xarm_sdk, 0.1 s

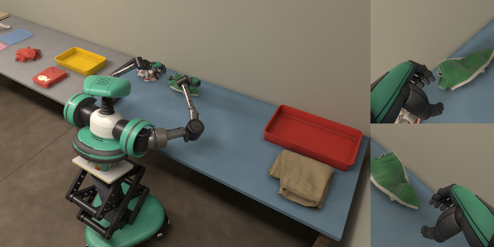R 710 -127 129, 25 3 -97, 96 13 26, 50, tips 15 15 124, 21 79 125, 4 80 126, -13 79 122, -28 82 109. L 703 118 157, 26 -4 -97, -95 14 -26, 50, tips 15 -14 124, 21 -79 125, 4 -80 125, -13 -80 122, -28 -82 109. Base. Camera -620 -976 1296, 60 41 -68, 54 -84 -3
right.set_servo_cartesian([710.1, -127.1, 129.2, 165.2, 0.3, 97.8])
right.set_gripper_position(442)
right.move_thumb(14.9, 14.6, 124.4)
right.move_index(20.8, 79.3, 125.4)
right.move_middle(3.6, 79.8, 125.6)
right.move_ring(-12.5, 79.5, 121.5)
right.move_little(-27.9, 81.5, 109.1)
left.set_servo_cartesian([702.6, 117.9, 156.8, -164.8, -0.1, -98.5])
left.set_gripper_position(446)
left.move_thumb(15.3, -14.1, 123.8)
left.move_index(20.9, -79.1, 125.3)
left.move_middle(3.9, -79.8, 124.9)
left.move_ring(-12.8, -79.9, 121.9)
left.move_little(-27.7, -81.9, 109.3)
base.move(0.0, 0.0, 0.0)

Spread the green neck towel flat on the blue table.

right.set_servo_cartesian([745.3, -118.7, 117.9, 163.9, -0.6, 97.3])
right.set_gripper_position(342)
right.move_thumb(14.9, 20.6, 124.4)
right.move_index(20.8, 74.3, 125.4)
right.move_middle(3.6, 73.8, 125.6)
right.move_ring(-12.5, 74.5, 121.5)
right.move_little(-28.0, 75.5, 109.1)
left.set_servo_cartesian([735.3, 106.4, 137.4, -163.5, -0.4, -98.5])
left.set_gripper_position(355)
left.move_thumb(15.3, -20.1, 123.8)
left.move_index(20.9, -74.2, 125.3)
left.move_middle(3.9, -75.8, 124.9)
left.move_ring(-12.8, -74.9, 121.9)
left.move_little(-27.7, -76.9, 109.3)
